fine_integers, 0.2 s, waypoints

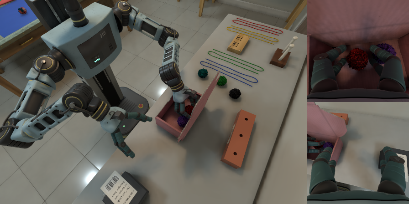R 550 -237 192, 73 15 -67, 21 -98 0, 112, tips 19 -66 131, 19 66 131, -19 66 131, -19 -66 131. L 627 28 35, 61 -9 -79, -15 -99 0, 52, tips 19 34 131, 19 -34 131, -19 -37 131, -19 37 131. Base. Camera 719 -317 688, -35 37 -86, 80 59 -7
54959,-23722,19174,-27806,-2967,-12376,11170,1858,-6597,13111,1857,6584,13115,-1857,6592,13112,-1857,-6599,13110,62666,2777,3512,29190,-2159,10091,5213,1857,3438,13118,1857,-3395,13114,-1857,-3681,13077,-1857,3724,13054,0,0,0

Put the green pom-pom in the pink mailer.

54958,-23711,19177,-27815,-2975,-12376,11170,1858,-6583,13116,1857,6567,13123,-1857,6567,13123,-1857,-6567,13123,62667,2700,3745,29190,-2160,10089,5389,1857,3554,13108,1857,-3460,13105,-1857,-3482,13078,-1857,3592,13069,2,-8,1
